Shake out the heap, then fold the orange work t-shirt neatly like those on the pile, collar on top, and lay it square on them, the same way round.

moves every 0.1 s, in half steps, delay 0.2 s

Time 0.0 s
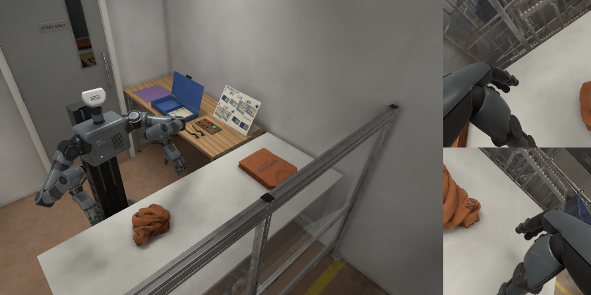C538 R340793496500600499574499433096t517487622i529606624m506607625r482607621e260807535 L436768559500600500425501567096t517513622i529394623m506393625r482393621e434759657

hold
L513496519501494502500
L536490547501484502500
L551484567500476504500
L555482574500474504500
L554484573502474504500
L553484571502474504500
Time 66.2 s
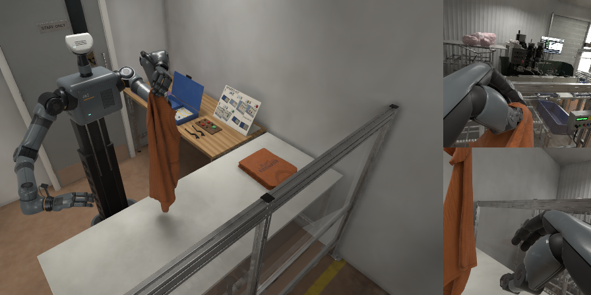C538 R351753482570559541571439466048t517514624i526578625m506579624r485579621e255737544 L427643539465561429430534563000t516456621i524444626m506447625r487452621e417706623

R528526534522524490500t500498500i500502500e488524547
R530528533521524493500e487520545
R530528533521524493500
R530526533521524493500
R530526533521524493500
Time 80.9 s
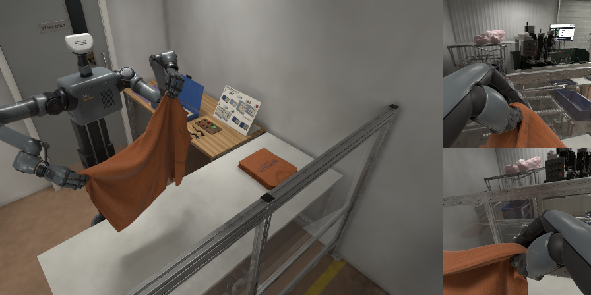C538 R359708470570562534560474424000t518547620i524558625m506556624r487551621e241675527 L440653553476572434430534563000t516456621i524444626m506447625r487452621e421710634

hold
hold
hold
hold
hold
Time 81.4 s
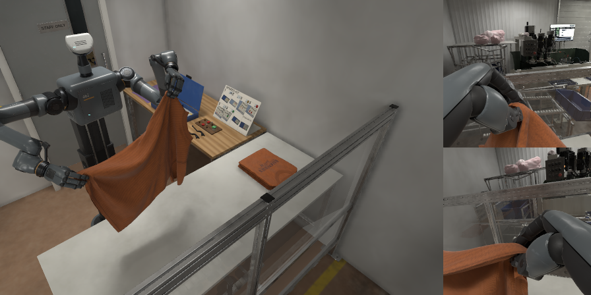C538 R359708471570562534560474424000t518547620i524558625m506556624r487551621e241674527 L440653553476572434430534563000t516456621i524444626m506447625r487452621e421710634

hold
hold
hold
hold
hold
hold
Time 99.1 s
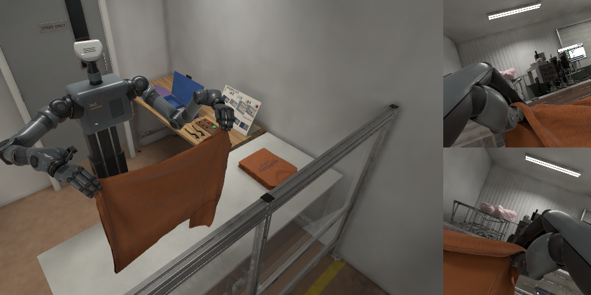C538 R395676423572564474545428447000t518547620i524558625m506555624r487551621e278694496 L504676517508562422454572553000t516457621i524444626m506447625r487452621e440724612

R531512447488504492500 L533514446492498491500
R533514446488502492500 L533514446491498489500
R533512446490502491500 L533514446491498489500
R525518456490502493500 L527518457492498492500
R510528478 L513528479
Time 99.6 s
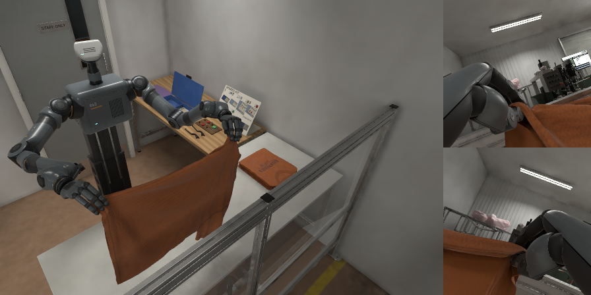C538 R405680407576556466539420455000t518547620i524558625m506555624r487551621e296695493 L514680500515554417462580546000t516457621i524444626m506447625r487452621e441717604

R498534496 L499536498497498499500
R493538505 L494536507
R493536505 L495536509
R495540504 L496538506
R499540503 L499544503
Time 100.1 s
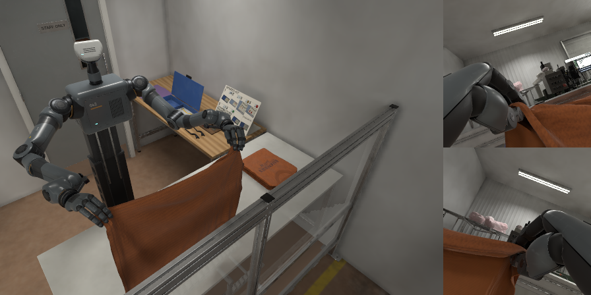C538 R406689404576554464537418457000t518547620i524558625m506555624r487551621e298699493 L515688498517552416462582543000t516457621i524444626m506447625r487452621e439720604

R501542502 L499542503
R494540507 L494540507
R485538520503500501500 L484538518503500501500
R476538530 L475538528
R471536533503500501500 L473536534503500501500e476542524
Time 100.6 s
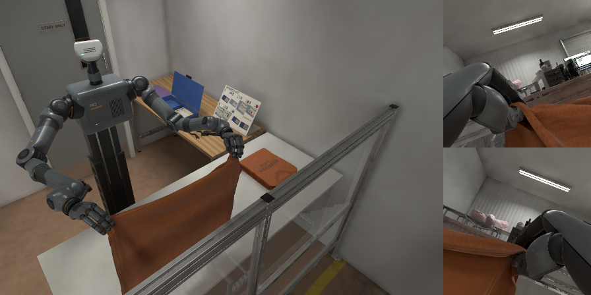C538 R405700406576555465538419456000t518547620i524558625m506555624r487551621e296707496 L514700500516553417462581544000t516457621i524444626m506447625r487452621e436726607

R472536532503500501500 L472536532503500503500
R475538528503500503500 L475538528
R475540528 L477542528503502503500
R475540528501500502500 L477542528
R474540531503500503500 L472540532503500503500
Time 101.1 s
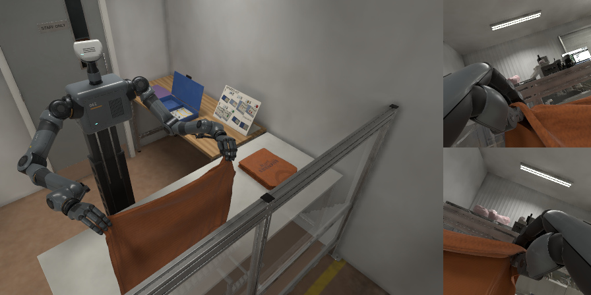C538 R398711414575557466539420454000t518547620i524558625m506555624r487551621e289719502 L507711508515555418461580546000t516457621i524444626m506447625r487452621e430737614

R470538535503500503500 L470538535503500503500
R467538539503500503500 L467538539503500503500
R467542539506500504500 L467542539504500505500
R474532531 L474534531
R488516516 L488518516
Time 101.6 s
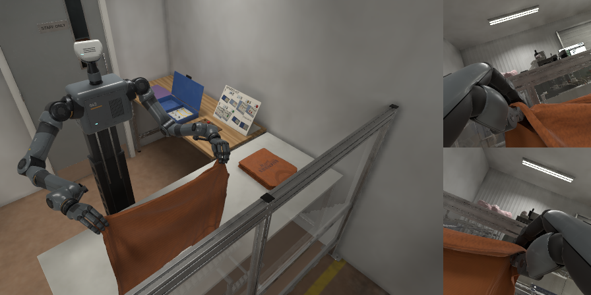C538 R390722423573560467541423451000t518547620i524558625m506555624r487551621e280728510 L499722517514558420458577548000t516457621i524444626m506447625r487452621e422745623

L497504503
R502502499
R502502499501500502500
hold
hold
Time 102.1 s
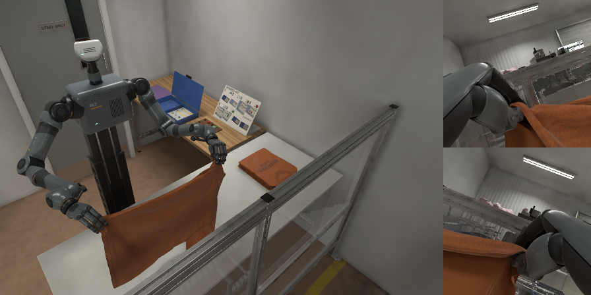C538 R388725425573561468542424450000t518547620i524558625m506555624r487551621e278729512 L497725519513559420458576549000t516457621i524444626m506447625r487452621e420747625

hold
hold
R502500499 L504502498
R503502497 L505502498
hold
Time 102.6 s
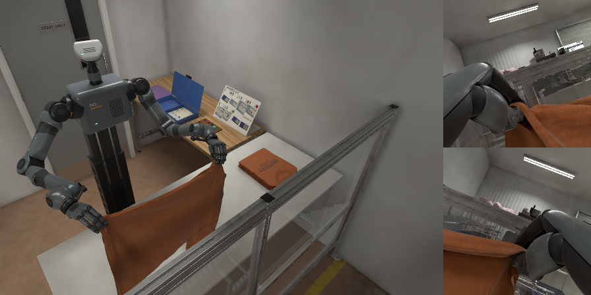C538 R388724425572561468542424450000t518547620i524558625m506555624r487551621e279729512 L497725519513559420458576549000t516457621i524444626m506447625r487452621e420747625

hold
hold
R499498503
hold
hold
